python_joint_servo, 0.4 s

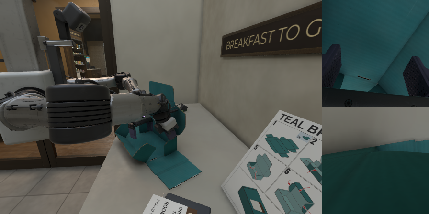R joints 109 55 -116 111 78 -58 47, 556 -279 89, 41 9 -91, 22 -97 0, 0. L joints 95 -4 -98 87 93 -79 28, 447 -157 69, 4 -5 -100, -89 -45 -1, 94. Torso joints 199. Base. Camera 322 -816 408, 31 90 -30, 94 -33 -2
right.servo_j([1.899, 0.967, -2.030, 1.944, 1.355, -1.020, 0.821])
right.gripper.move(0.000)
left.servo_j([1.659, -0.073, -1.714, 1.516, 1.628, -1.374, 0.481])
left.gripper.move(0.094)
torso.move(0.199)
base.move(0.000, 0.000, 0.000)

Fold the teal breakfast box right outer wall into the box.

right.servo_j([1.885, 0.963, -2.036, 1.942, 1.345, -1.008, 0.829])
left.servo_j([1.698, 0.004, -1.685, 1.759, 1.672, -1.429, 0.422])
